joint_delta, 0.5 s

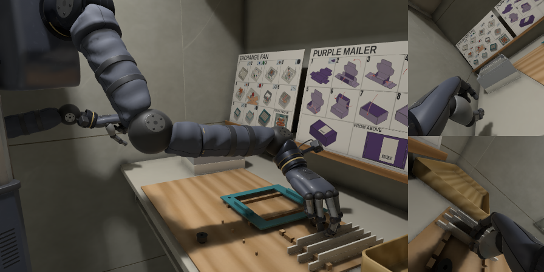R joints -8 35 30 70 -17 -83 93, 226 -743 840, -13 -20 -97, -52 -82 24, 10, tips 15 34 125, 23 60 126, 6 59 125, -10 40 66, -21 40 59. L joints -25 9 -33 123 -17 -29 10, 370 -5 929, 47 -24 -85, -76 39 -53, 12, tips 15 -28 124, 15 -66 125, 6 -44 74, -10 -40 66, -21 -40 59. Torso joints 821. Base. Camera -427 -875 1189, 81 54 -22, 55 -83 -3

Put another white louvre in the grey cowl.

R502498497493496508505492t500505500i500495500m500496501r500500500l500500500 L500500500500500500500499t500499500i500500500m500500500r500500500l500500500 B500500500
